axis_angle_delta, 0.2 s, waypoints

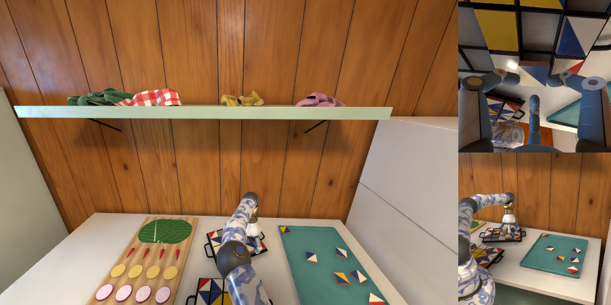R 618 62 50, -21 -6 -97, -5 -100 7, 41, tips 0 -34 134, 25 16 134, -19 11 131. Base. Camera 33 154 768, 93 3 -35, 4 -100 0

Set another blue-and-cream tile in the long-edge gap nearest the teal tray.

position: 0.4 -0.2 -1.3; rotation: -0.47 0.52 -0.71 1.9; gripper: 2.5; thumb: 0.0 0.6 -0.3; index: -0.5 -0.8 -0.3; middle: 0.0 0.0 0.0
base: 0.0 0.1 0.0
